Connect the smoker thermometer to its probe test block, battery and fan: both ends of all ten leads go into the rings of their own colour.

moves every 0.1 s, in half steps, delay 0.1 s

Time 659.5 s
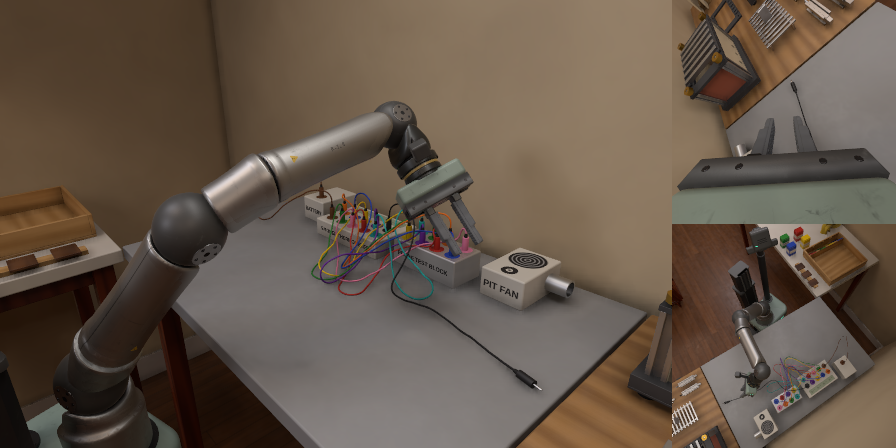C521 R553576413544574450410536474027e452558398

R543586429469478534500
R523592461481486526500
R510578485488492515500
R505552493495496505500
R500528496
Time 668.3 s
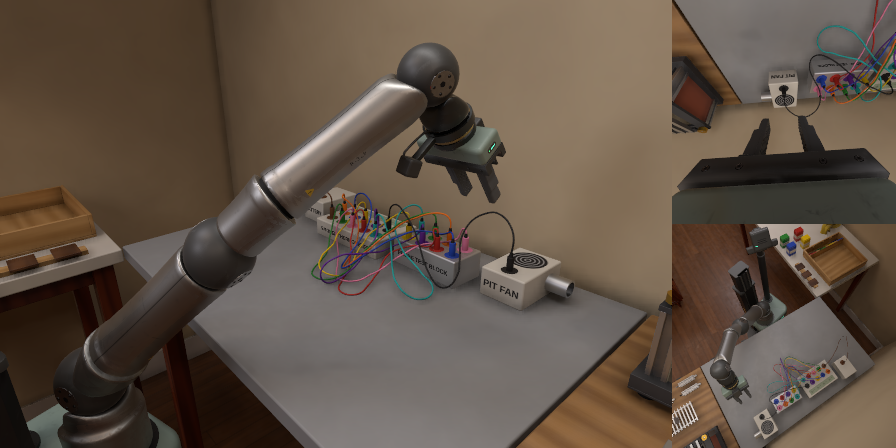C521 R557556426545581538436500577040e460566398

Re507500523
Re503500504
Re502500500
Re502500500
Re502498500
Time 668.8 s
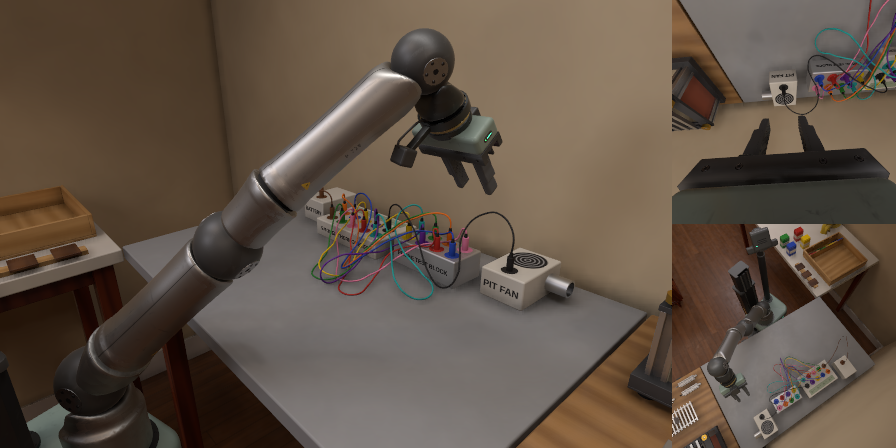C521 R555553425545581538436500577040e461566404

Re502498500
Re500496500
hold
hold
hold
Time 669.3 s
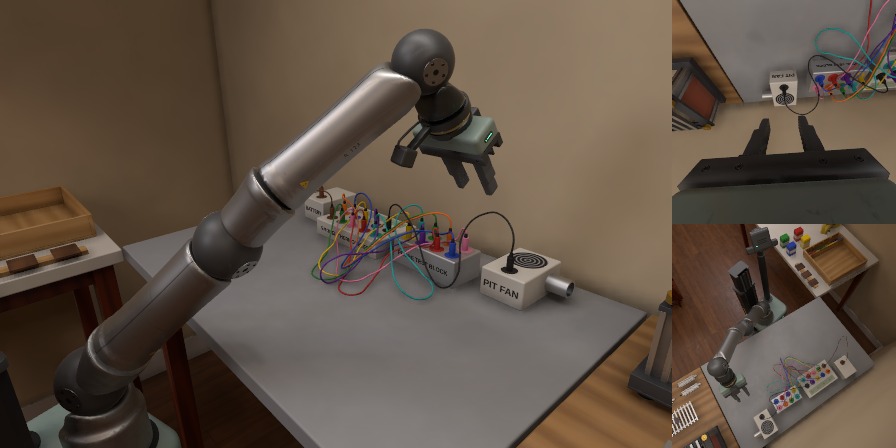C521 R555553425545581538436500577040e461566404

hold
hold
hold
hold
hold
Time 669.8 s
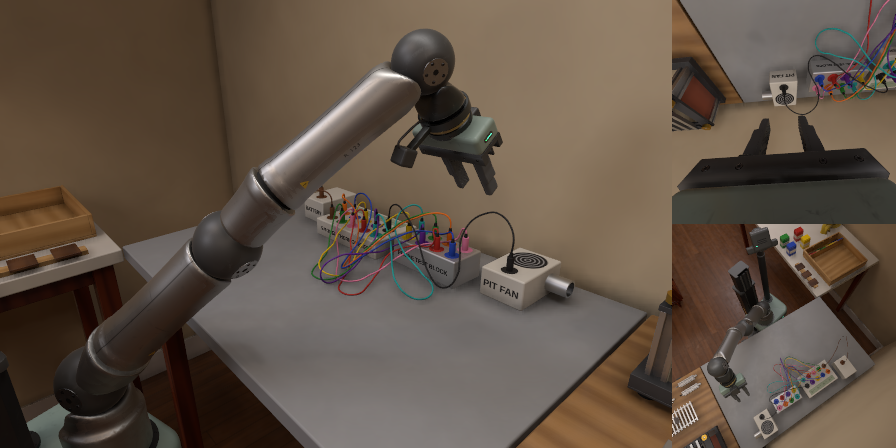C521 R555553425545581538436500577040e461566404

hold
hold
hold
hold
hold
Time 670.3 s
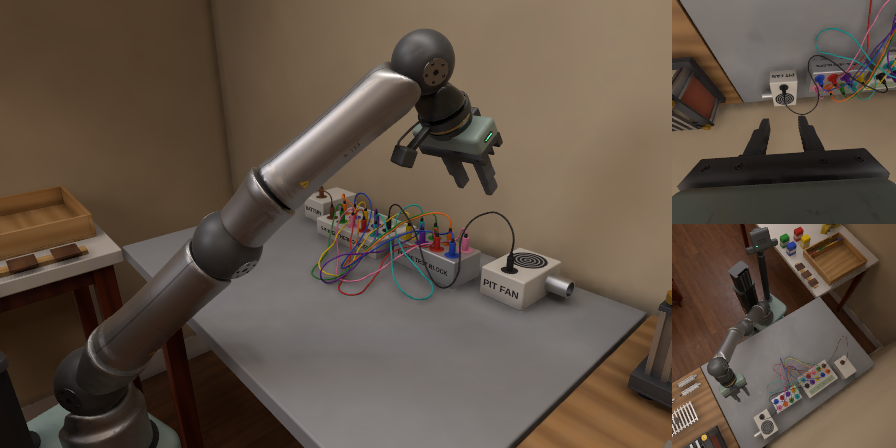C521 R555553425545581538436500577040e461566404

done
